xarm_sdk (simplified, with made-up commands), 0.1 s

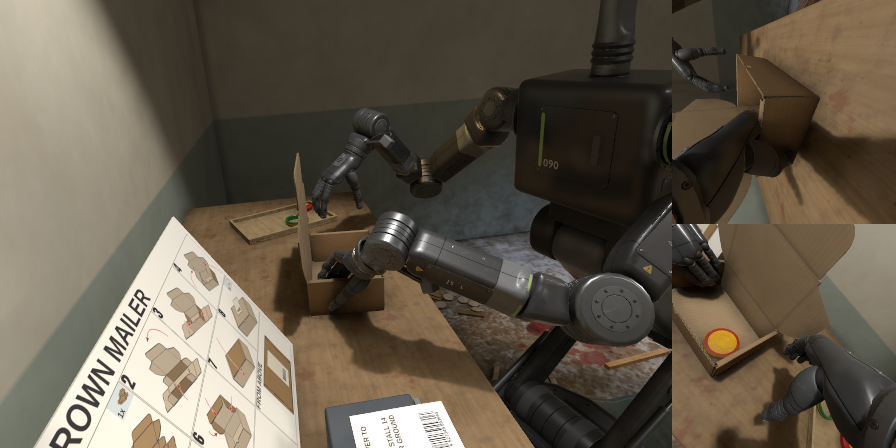R 407 -373 907, 0 1 -100, 100 4 0, 89, tips 15 -6 125, 21 99 126, 4 99 126, -13 99 122, -28 99 105. L 554 -107 828, 58 -24 -78, 49 86 10, 3, tips 19 -43 123, 20 -62 124, 4 -60 125, -12 -57 121, -27 -59 109. Base. Camera 809 522 1277, -36 -85 -39, -91 42 -6
right.set_servo_cartesian([407.1, -372.6, 907.5, 180.0, -0.6, 92.1])
right.set_gripper_position(790)
right.move_thumb(15.3, -5.6, 124.7)
right.move_index(21.2, 98.7, 125.5)
right.move_middle(4.0, 98.6, 125.6)
right.move_ring(-12.8, 99.3, 121.9)
right.move_little(-28.2, 99.2, 105.1)
left.set_servo_cartesian([554.2, -107.5, 828.2, 172.4, 38.3, 145.5])
left.set_gripper_position(25)
left.move_thumb(18.8, -43.2, 122.8)
left.move_index(20.3, -62.0, 124.2)
left.move_middle(4.2, -60.1, 124.7)
left.move_ring(-11.7, -57.3, 121.0)
left.move_little(-27.2, -58.8, 108.9)
base.move(0.0, 0.0, 0.0)

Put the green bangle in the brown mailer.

right.set_servo_cartesian([420.1, -427.7, 898.1, 180.1, -0.2, 86.1])
right.set_gripper_position(792)
right.move_index(21.1, 98.5, 125.5)
right.move_middle(4.0, 98.1, 125.1)
right.move_ring(-12.7, 99.6, 121.9)
right.move_little(-28.2, 99.4, 105.2)
left.set_servo_cartesian([554.7, -107.6, 826.7, 172.7, 38.4, 145.8])
left.set_gripper_position(0)
left.move_thumb(23.4, -69.2, 108.9)
left.move_index(20.4, -42.8, 115.7)
left.move_middle(4.5, -53.8, 122.0)
left.move_ring(-11.2, -52.3, 119.0)
left.move_little(-27.3, -58.7, 108.9)
